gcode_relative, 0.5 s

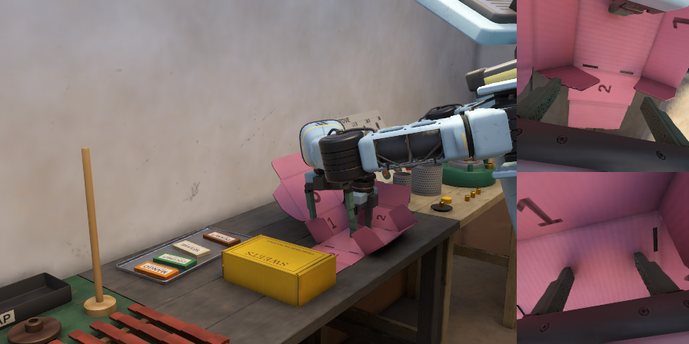R 499 -45 15, 0 0 -100, -1 -100 0, 82. L 513 110 101, -16 0 -99, -99 4 16, 108. Base. Camera -174 1370 572, 58 -78 -24, -81 -59 -2

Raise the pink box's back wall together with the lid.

T1 G91 G1 X0.0 Y0.0 Z0.0 A0.0 B0.0 C0.0 S82.3
T2 G91 G1 X-51.6 Y1.0 Z-12.2 A0.4 B1.1 C0.0 S107.6
